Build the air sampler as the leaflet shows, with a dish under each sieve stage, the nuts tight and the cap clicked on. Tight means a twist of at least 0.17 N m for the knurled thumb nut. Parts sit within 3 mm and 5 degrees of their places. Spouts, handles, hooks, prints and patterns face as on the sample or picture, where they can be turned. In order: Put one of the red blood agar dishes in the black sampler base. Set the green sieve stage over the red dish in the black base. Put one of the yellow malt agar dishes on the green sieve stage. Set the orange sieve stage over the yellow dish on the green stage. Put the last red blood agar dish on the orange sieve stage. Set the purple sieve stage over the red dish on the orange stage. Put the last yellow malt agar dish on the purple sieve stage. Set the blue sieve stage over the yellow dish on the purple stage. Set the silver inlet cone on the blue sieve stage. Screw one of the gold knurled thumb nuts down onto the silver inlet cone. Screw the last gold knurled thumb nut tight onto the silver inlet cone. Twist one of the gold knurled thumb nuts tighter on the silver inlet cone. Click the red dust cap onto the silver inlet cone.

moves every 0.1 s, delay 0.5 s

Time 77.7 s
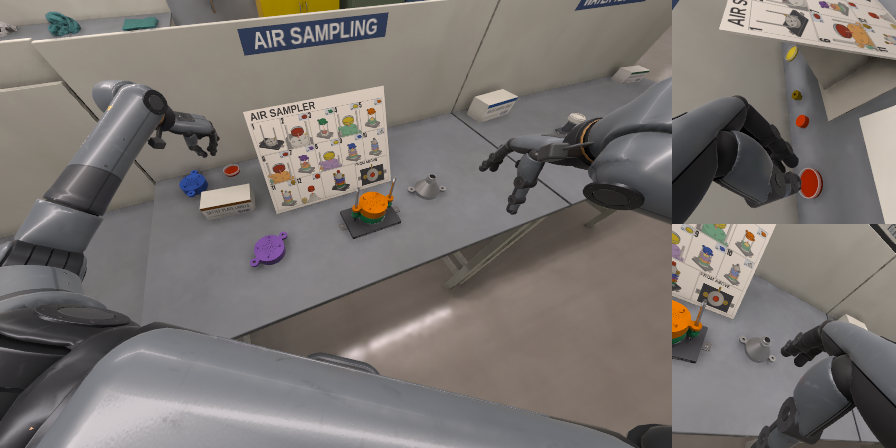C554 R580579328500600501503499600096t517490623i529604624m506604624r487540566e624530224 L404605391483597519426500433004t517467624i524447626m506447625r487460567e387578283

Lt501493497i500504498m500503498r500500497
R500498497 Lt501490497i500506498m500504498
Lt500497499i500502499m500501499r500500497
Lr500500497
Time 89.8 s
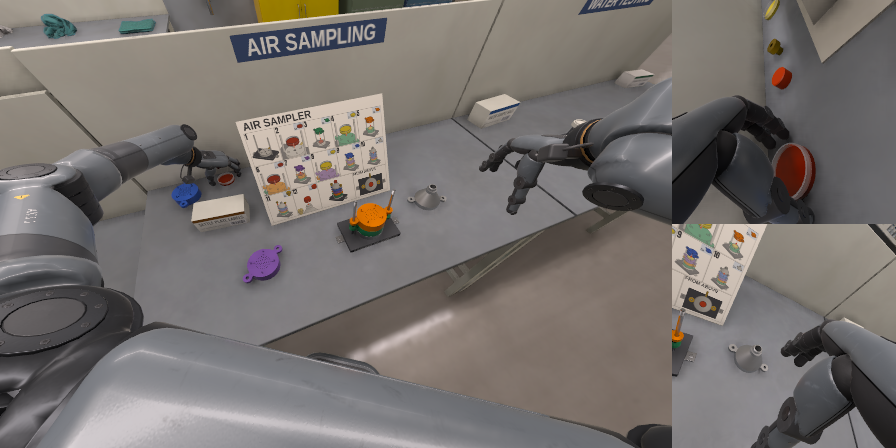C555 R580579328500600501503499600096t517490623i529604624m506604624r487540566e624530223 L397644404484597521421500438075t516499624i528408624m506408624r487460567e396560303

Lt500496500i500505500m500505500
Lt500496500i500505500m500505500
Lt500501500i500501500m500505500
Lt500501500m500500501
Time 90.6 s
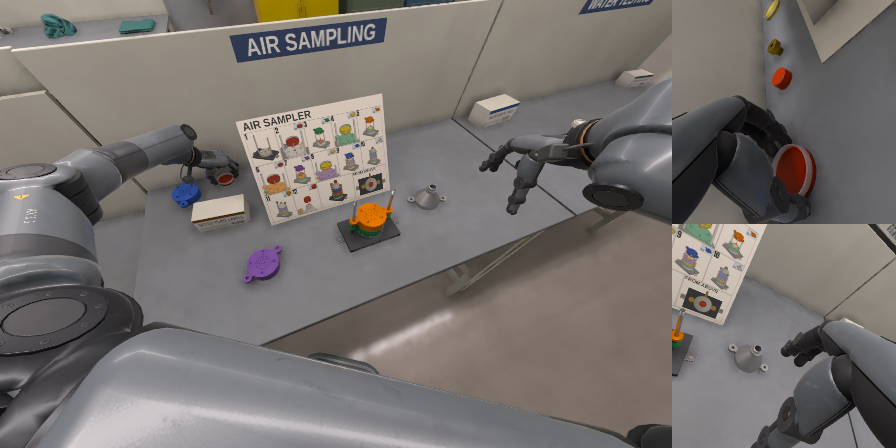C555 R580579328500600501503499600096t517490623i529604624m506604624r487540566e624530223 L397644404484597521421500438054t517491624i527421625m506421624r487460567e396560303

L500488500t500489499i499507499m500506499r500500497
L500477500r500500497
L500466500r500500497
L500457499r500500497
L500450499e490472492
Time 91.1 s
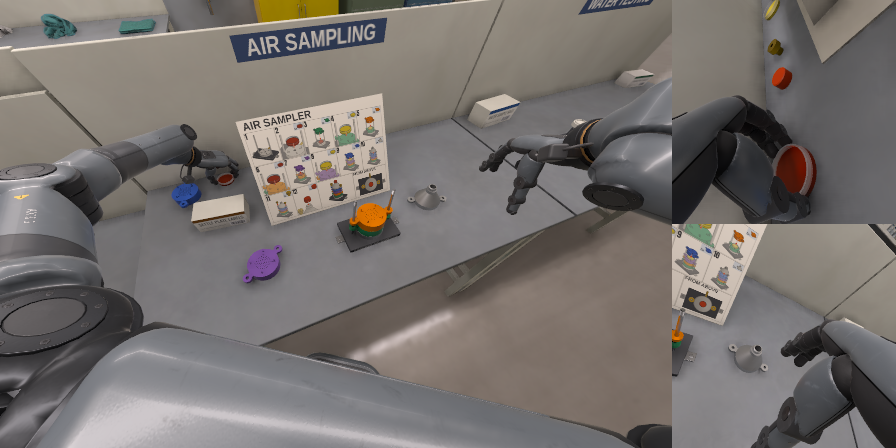C555 R580579328500600501503499600096t517490623i529604624m506604624r487540566e624530223 L397644404484597521421500438052t517490624i526421625m506421625r487460565e396560303

L503447497r500499497
L507447492500498500500
L514452484499495500500
L522460475499492500500r500499499
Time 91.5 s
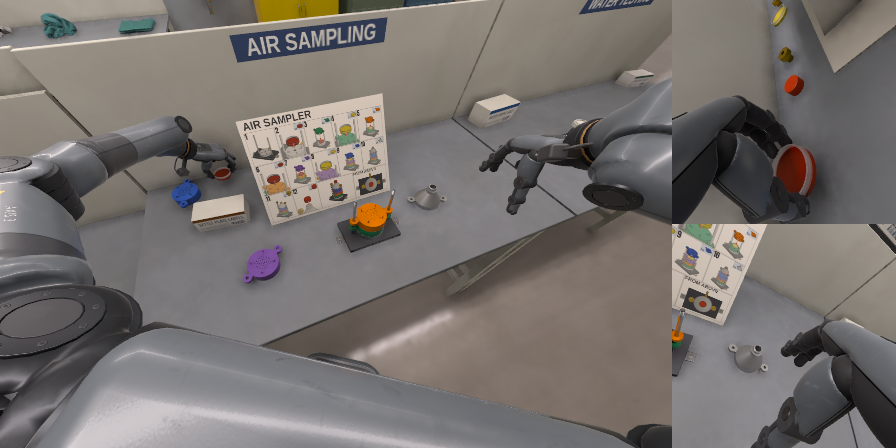C555 R580579328500600501503499600096t517490623i529604624m506604624r487540566e624530223 L397635404484597521421500438052t516490624i526422625m506422625r487460561e393554300

L529469468500491499500
L533475465500490499500
L535479463499489499500
L536480463499488499500
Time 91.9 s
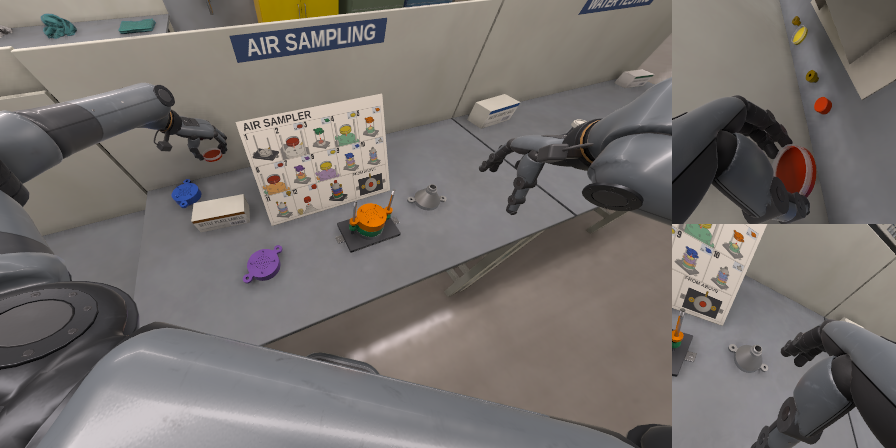C555 R580579328500600501503499600096t517490623i529604624m506604624r487540566e624530223 L399613403483596521422500437052t516490624i526422624m506422625r487459558e388542294

L536479464500488499500
L536479464500489500500
L536479463499489500500
L535479463499488499500
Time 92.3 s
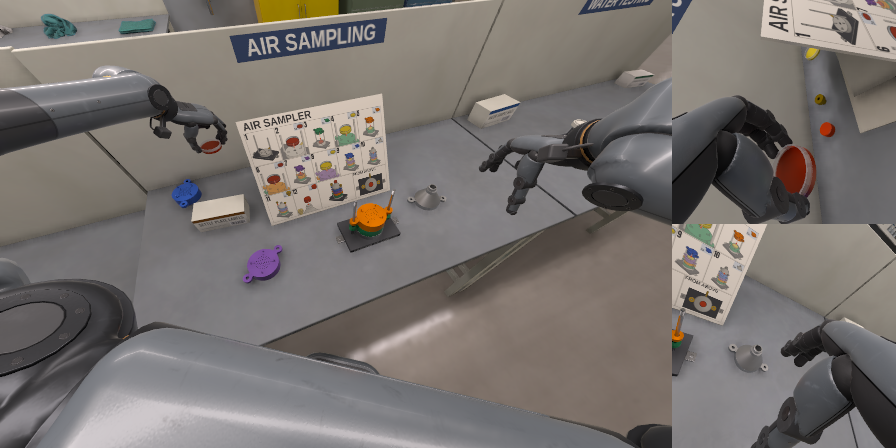C555 R580579328500600501503499600096t517490623i529604624m506604624r487540566e624530223 L410598390481596518431500427052t516490624i526422624m506422625r487458557e382531281

L537481466499488499500
L542485470499487499500
L547492477499486500500
L551499485499486500500
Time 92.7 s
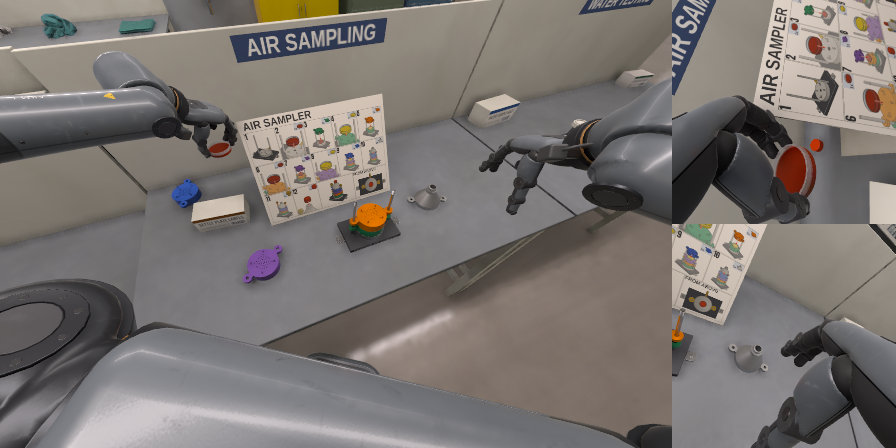C555 R580579328500600501503499600096t517490623i529604624m506604624r487540566e624530223 L425589374478596515445500417052t516490624i526422624m506422625r487458557e380525269

L554504491500486500500e517517558
L555507495500486500500e528517564
L554508496500486500500
L554509496499486500500
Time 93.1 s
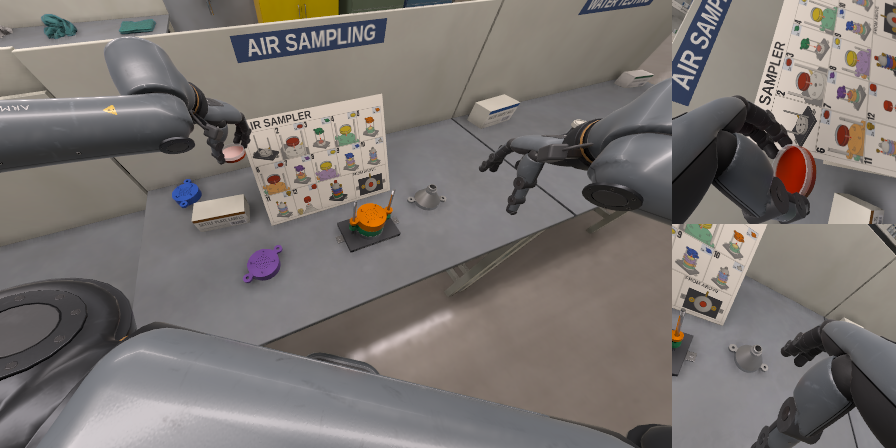C555 R580579328500600501503499600096t517490623i529604624m506604624r487540566e624530223 L441580359476597510461500408052t516490624i526422624m506422625r487458557e380523267

L554508496500486500500
L554508495500486500500
L555509495500486500500e560500537
L555509495500487500500e565486528
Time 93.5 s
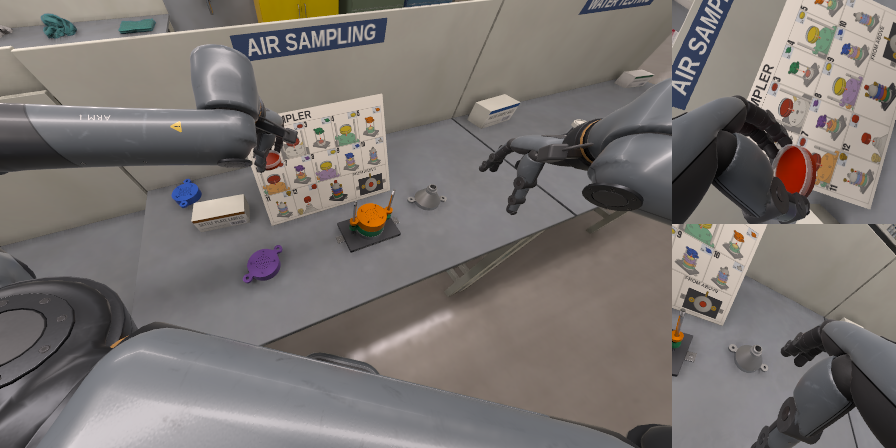C555 R580579328500600501503499600096t517490623i529604624m506604624r487540566e624530223 L464581353474597505482500402052t516490624i526422624m506422625r487458557e387530290

L555508495500487500500t502489500r500499500e566478519
L554509495500486499500e567474510
L550516496500487499500e564478503
L542527497500489499500e557492500
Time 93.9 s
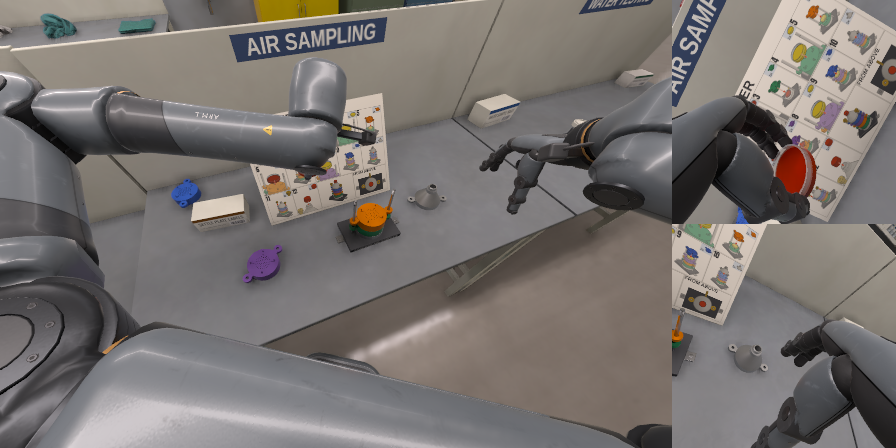C555 R580579328500600501503499600096t517490623i529604624m506604624r487540566e624530223 L487585351474597499503500400052t516490624i526422624m506422625r487458557e409537313

L530537498501493499500e541510501
L515543499501497499500e522522503
L504543500500499499500e511522503
L499537500
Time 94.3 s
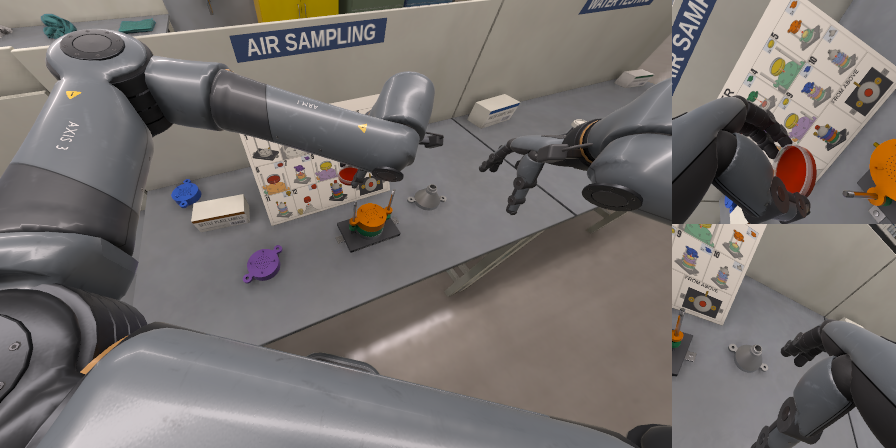C555 R580579328500600501503499600096t517490623i529604624m506604624r487540566e624530223 L511589349474596493524500403052t517490624i526422624m506422625r486457557e438529322

L499528500
L500520499500500500500
L500512499
L500505500
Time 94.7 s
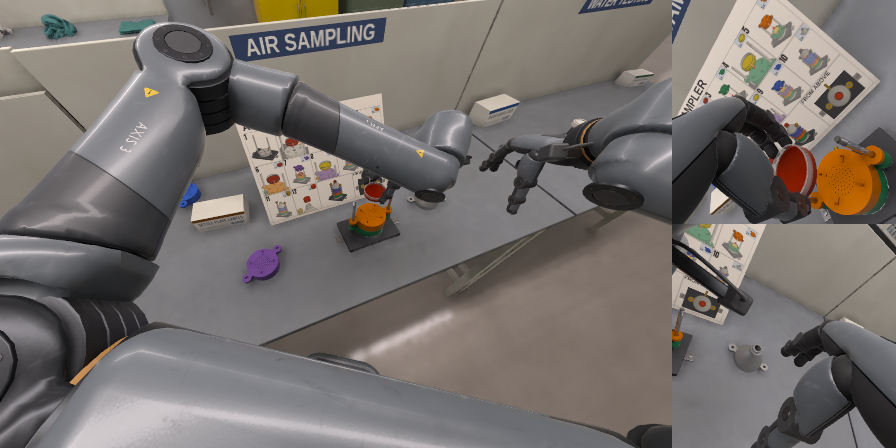C555 R580579328500600501503499600096t517490623i529604624m506604624r487540566e624530223 L524604348475596491536500407052t517490624i526422624m506422625r486457557e457531323

Lt500489499i500505500
hold
hold
L500501500
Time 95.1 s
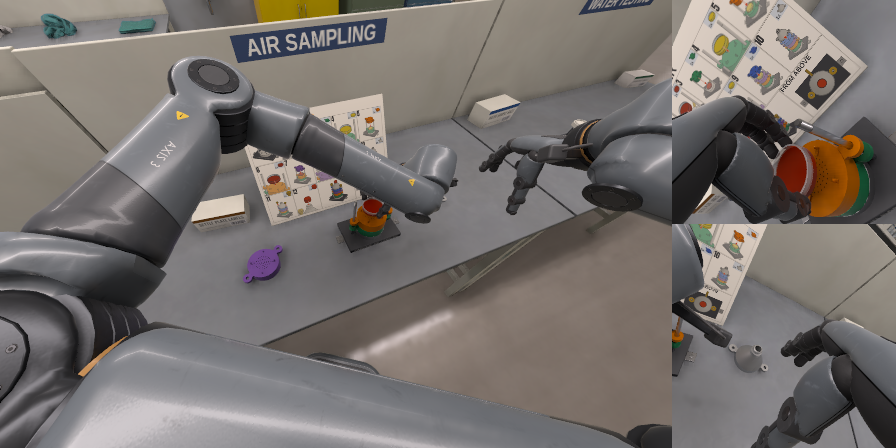C555 R580579328500600501503499600096t517490623i529604624m506604624r487540566e624530223 L525617348476596490536500407052t517490624i526422624m506422625r486457557e460538323

L501504501
L500505501
L500505500
L500505500
